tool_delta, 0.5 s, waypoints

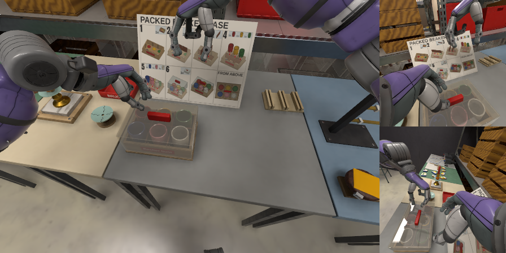R 2 220 388, -9 95 -30, -89 6 45, 57, tips 15 11 124, 24 82 125, 7 83 126, -10 40 66. L -126 312 313, 43 90 -7, -16 0 -99, 25, tips 15 -27 124, 24 -67 125, 6 -67 125, -10 -41 66. Base. Head -10 54. Camera 498, 0 81 59, 100 0 0

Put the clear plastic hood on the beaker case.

done
